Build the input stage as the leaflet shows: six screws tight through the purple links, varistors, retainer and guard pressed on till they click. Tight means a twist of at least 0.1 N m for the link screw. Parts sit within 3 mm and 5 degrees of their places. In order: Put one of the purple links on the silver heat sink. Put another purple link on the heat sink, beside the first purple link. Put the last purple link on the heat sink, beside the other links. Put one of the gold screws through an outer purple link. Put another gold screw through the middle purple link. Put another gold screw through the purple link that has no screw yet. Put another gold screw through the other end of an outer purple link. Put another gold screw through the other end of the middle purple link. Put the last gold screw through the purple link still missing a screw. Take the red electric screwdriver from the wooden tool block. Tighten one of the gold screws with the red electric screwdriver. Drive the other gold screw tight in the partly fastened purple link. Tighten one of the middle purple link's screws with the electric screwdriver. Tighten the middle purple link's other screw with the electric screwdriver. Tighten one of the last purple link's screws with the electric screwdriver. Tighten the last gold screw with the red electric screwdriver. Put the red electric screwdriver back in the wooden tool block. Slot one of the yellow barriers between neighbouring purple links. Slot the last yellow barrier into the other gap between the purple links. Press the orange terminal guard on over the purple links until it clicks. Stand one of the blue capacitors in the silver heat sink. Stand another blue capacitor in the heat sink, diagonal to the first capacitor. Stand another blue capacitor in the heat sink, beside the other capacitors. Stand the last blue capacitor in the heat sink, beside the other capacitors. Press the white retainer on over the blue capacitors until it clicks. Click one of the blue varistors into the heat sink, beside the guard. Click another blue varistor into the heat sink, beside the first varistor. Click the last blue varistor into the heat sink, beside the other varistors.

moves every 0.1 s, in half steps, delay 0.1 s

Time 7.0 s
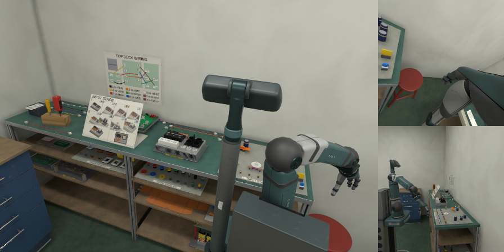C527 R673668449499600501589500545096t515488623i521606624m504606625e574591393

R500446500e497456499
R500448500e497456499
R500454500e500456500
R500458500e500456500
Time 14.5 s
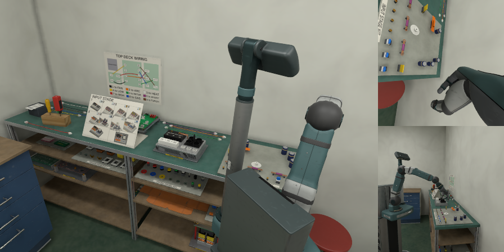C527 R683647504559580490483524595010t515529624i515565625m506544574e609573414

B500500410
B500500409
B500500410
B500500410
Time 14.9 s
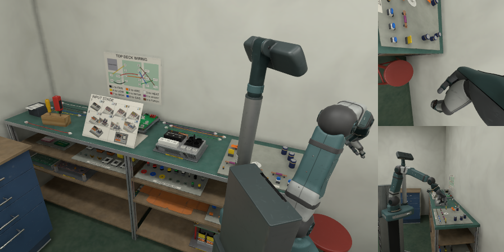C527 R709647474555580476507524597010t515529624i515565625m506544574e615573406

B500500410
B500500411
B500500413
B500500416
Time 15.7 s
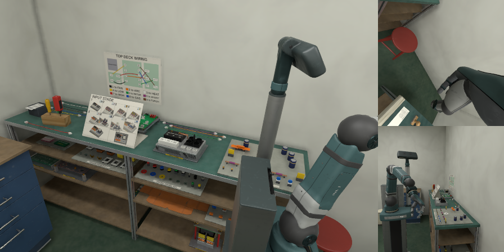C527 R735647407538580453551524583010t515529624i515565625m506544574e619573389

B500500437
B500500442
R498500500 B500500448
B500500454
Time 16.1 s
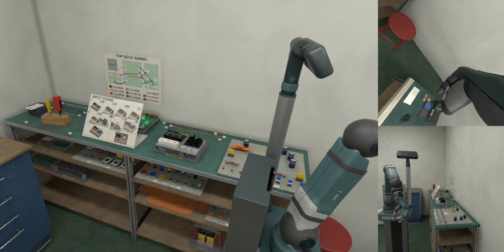C527 R735647381529580448564524573010t515529624i515565625m506544574e619573383

B500500460
R500498500 B500500467
B500500474
R501500502 B500500482
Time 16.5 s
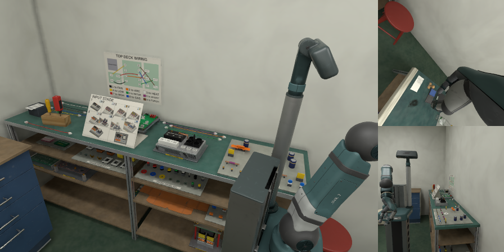C527 R734646366524580445571524566010t515529624i515565625m506544574e618573379

R501500502 B500500489
R501500502
B496500499
B488500500
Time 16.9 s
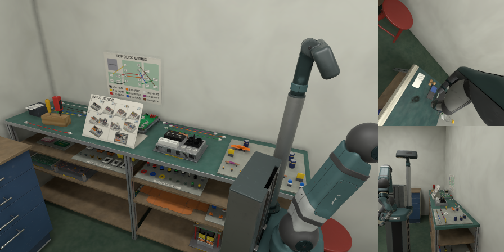C527 R733647363523580445572524565010t515529624i515565625m506544574e617573379

B479500500
B472500501
B464500501
B457500501
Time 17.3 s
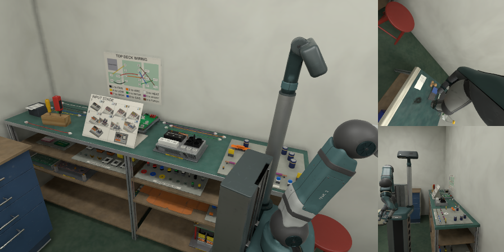C527 R724647369523580445572524565010t515529624i515565625m506544574e608573384

B450500501
B444500501
B438500501
B434500501
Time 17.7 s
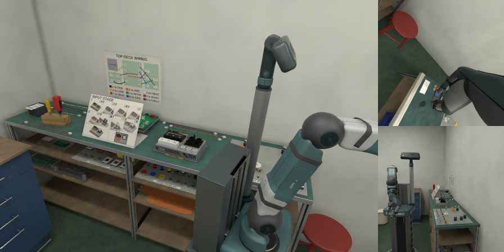C527 R705647381523580445572524565010t515529624i515565625m506544574e589573396

B430500501
B427500501
B425500501
B424500501
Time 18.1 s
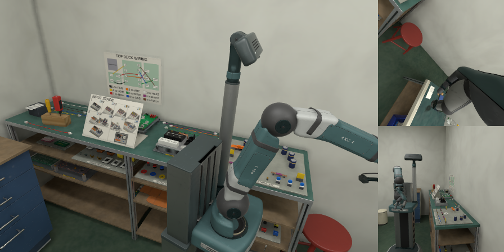C527 R680646396523580445572524565010t515529624i515565625m506544574e564573411

B423500501
B424500501
B426500501
B428500501
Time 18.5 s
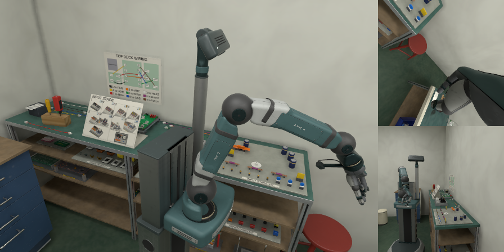C527 R653646413524580445572524566010t515529624i515565625m506544574e538573427

B431500501
B436500501
B441500501
B446500501
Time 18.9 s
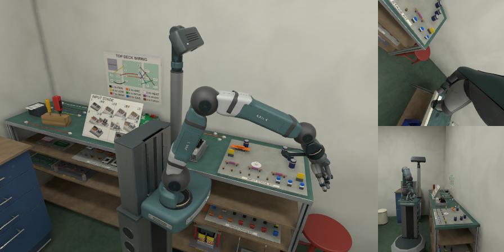C527 R631646427524580445571524566010t515529624i515565625m506544574e515573441

B453500501
B460500501
B468500501
B475500500
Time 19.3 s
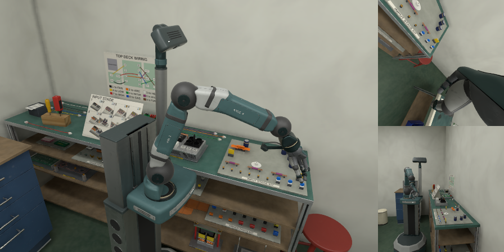C527 R616646436524580445571524566010t515529624i515565625m506544574e500573449

B483500500
B492500500
B498500505
B500500516
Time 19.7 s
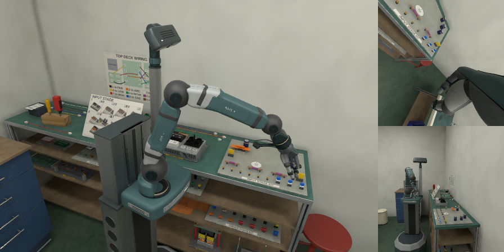C527 R612646439524580445571524566010t515529624i515565625m506544574e496573452

B500500531
R497498503 B500500546
R501500502 B500500558
R501500502 B500500568
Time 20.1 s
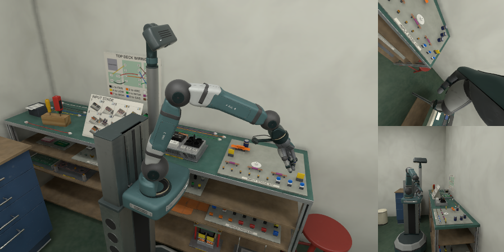C527 R614647457530580448563524574010t515529624i515565625m506544574e497573456

B501500575
B500500578
R500500500500500500500 B500500577
B500500573
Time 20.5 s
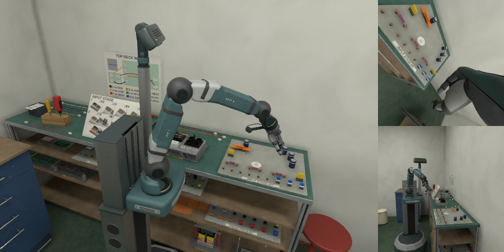C527 R611646490541580456545524586010t515529624i515565625m506544574e497573464

B500500567
B500500557
B500500545
R500500498 B500500530
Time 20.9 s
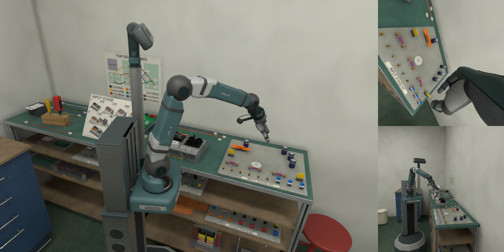C527 R604646515547580463530524592010t515529624i515565625m506544574e496573470

B500500514
R501500496
hold
hold
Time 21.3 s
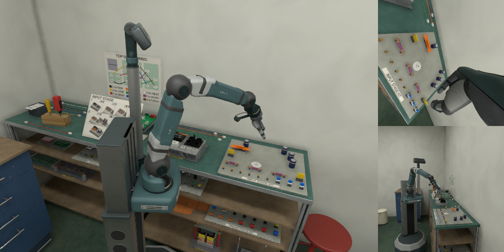C527 R603646518548580464528524593010t515529624i515565625m506544574e496573471

hold
hold
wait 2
R517532505
R536566513500502500500
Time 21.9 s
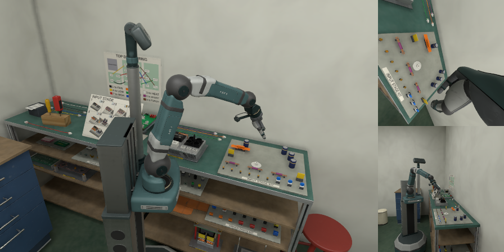C527 R604648518548580464528524593010t515528624i515565625m506544574e497573472

R551592520
R555598520
R553600520
R555600520500502500500
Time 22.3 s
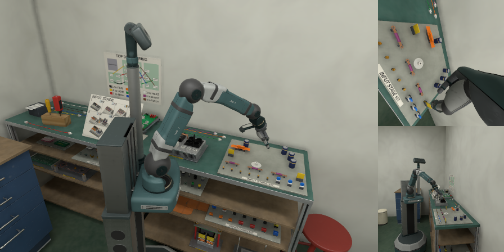C527 R615667522548580464529524592010t515528624i515565625m506544574e512580478

R555602520
R555602520
R555600520
R553598520502502498500
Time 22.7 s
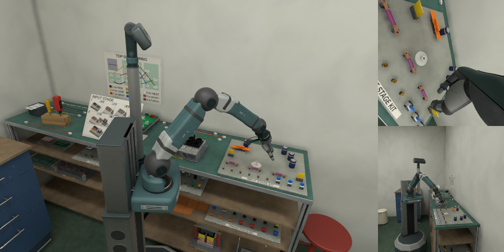C527 R626688526547580463530525592010t515528624i515565625m506544574e527592485

R547588519
R540572515
R523542510
hold
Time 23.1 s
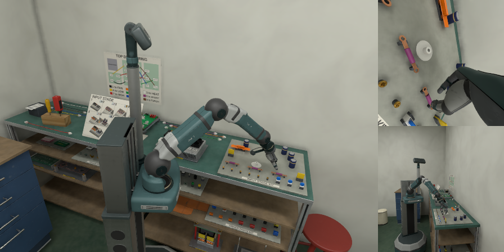C527 R634703528546581463531524592010t515528624i515565625m506544574e537603489

R500500502
R498500500500500500500
hold
R500500500
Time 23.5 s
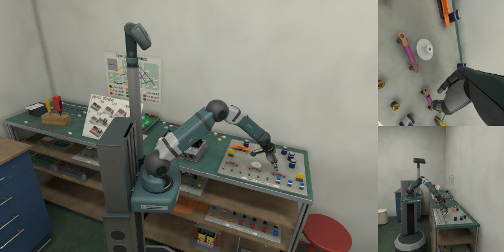C527 R634703529547581463531524592010t515528624i515565625m506544574e537603490

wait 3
R507510495500502500500
R512520490500504502500
R514526488500504502500
R514524490500504500500
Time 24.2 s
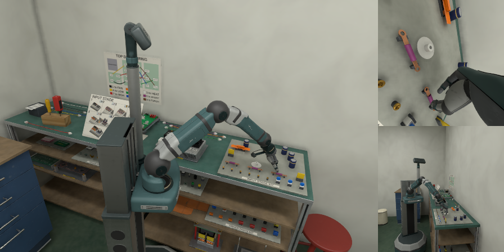C527 R636706527545581462532524591010t515528624i515565625m506544574e539606490

R512522490
R512520490500502500500
R509512494
hold
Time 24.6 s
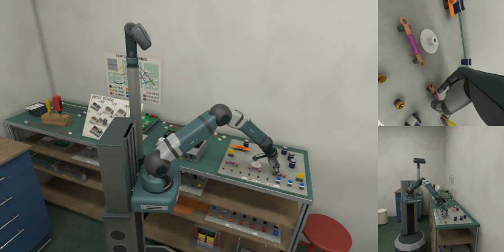C527 R638710526544581462534524591010t515528624i515565625m506544574e541609490

hold
R498500500
Rt500505500i500495500
hold
Rt500505500i500495500
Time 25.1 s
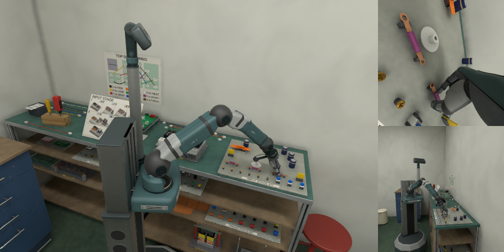C527 R638710525544581462534524591007t515531624i515563626m506544574e541609489

Rt500505500i501495500
Rt500504500i501495500
Ri501495500
Rt500503499i500496499
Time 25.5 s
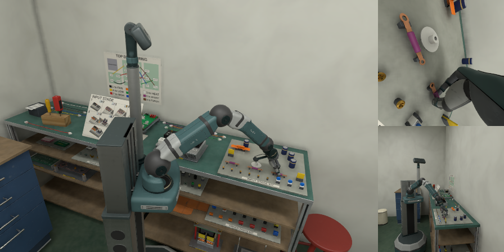C527 R638710526544581462534524591001t515534625i516558626m506544574e541609489

Rt501507497i501493497m500500497
Rt501508497i501493497
Rt501510497i501491497m500500497
Rm500500497
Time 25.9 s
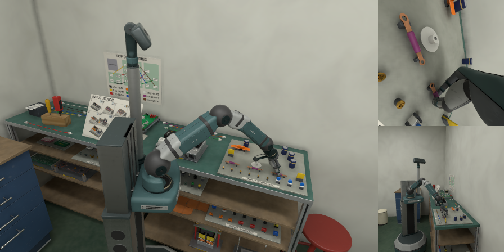C527 R638710525544581462534524591000t515535624i516557625m506544572e541609489

Rm500500497
Rt501509498m500500497
R498498500
R489480504500498500500m500500497
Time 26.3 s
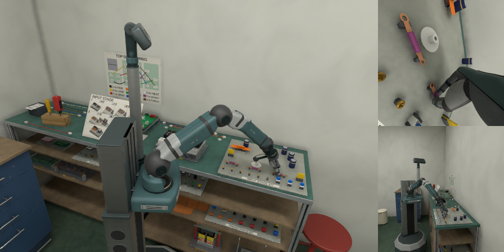C527 R638710525544581462534524591000t515535624i516557626m506544568e541609489

R474460509498496500500
R441452520498490500500
R411460529496484501500m500500497
R397464532493480503500
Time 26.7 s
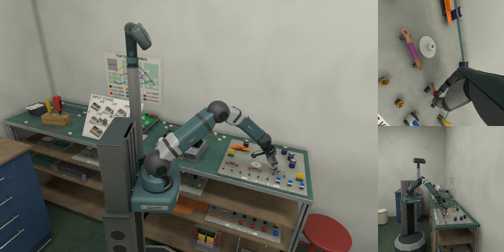C527 R630703528547581463529525592000t515535625i516557626m506544566e533599489

R393464529493480503500
R392464525493480503500m500501498
R388464522494478501500
R389466520494478501500
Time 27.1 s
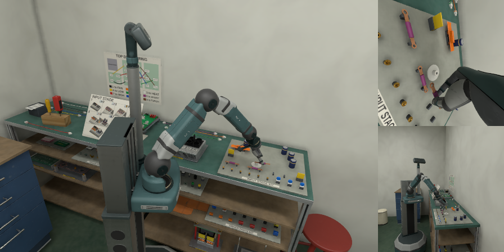C527 R609696534551579467515530594000t515536625i516557626m507545563e519587488

R389466518493478503500
R389470520493476503500
R385476526493474503500
R384484532492472501500
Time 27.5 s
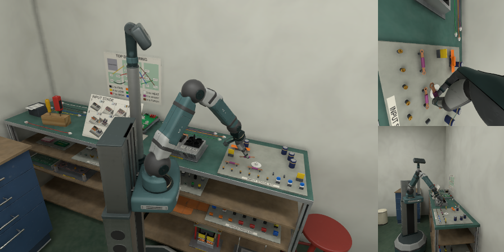C527 R586689538556578472500534594001t515536625i516557626m507545562e505579485

R386490536492468501500
R389496541492466501500
R388500545492466501500
R391502551492464501500
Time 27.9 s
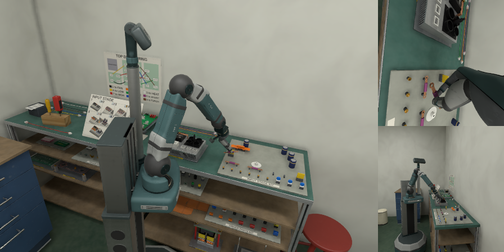C527 R564687545562576481479539590001t515536625i516557626m507545562e495575482

R392500557492462501500
R395500564492462501500
R394500566492462499500
R393502564494462499500
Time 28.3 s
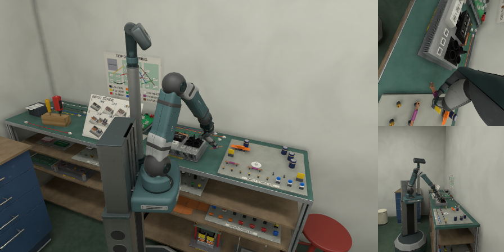C527 R544687556565575493457544579001t515536625i516557626m507545562e489574484

R390502559494460499500
R388500555494460499500
R387500551494460497500
R385502548494462497500
